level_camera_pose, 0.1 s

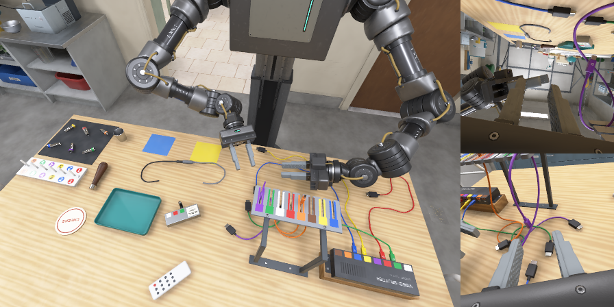R 48 559 375, 25 37 -89, -96 0 -27, 39. L 176 570 361, -95 24 18, -21 -10 -97, 29. Base. Camera 693, 0 80 60, 100 0 0
R512640344525537411404500473039 L544643340405524518479490403029 B500500500

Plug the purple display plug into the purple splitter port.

L542644337405524518479490403029
